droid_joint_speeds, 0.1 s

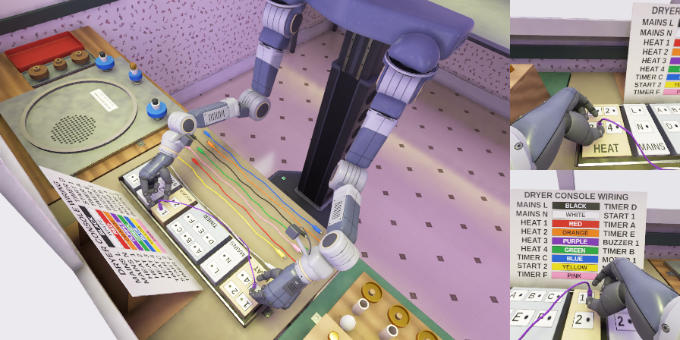R joints -8 28 11 74 20 -47 16, 665 -113 81, 30 55 -78, 95 -28 17, 12, tips 14 28 124, 15 66 125, 6 43 74, -10 40 64, -21 39 59. L joints 12 35 14 70 29 -73 1, 631 264 85, 12 -58 -80, -97 -25 4, 10, tips 15 -29 125, 15 -65 125, 6 -43 74, -10 -40 66, -22 -39 59. Torso joints 574. Base. Camera 883 437 920, -47 -41 -78, -71 70 7

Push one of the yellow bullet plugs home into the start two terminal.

[0.11, 0.00, 0.02, 0.33, -0.02, -0.39, -0.01, 0.89, 0.000, 0.000, 0.000, 0.000, 0.000, 0.000, 0.000, 0.000, 0.000, 0.000, 0.000, 0.000, 0.000, 0.000, 0.000, 0.09, 0.09, 0.00, 0.13, -0.03, -0.21, 0.02, 0.90, 0.000, 0.000, 0.000, 0.000, 0.000, 0.000, 0.000, 0.000, 0.000, 0.000, 0.000, 0.000, 0.000, 0.000, 0.000, 0.000, 0.000, 0.000, 0.00]
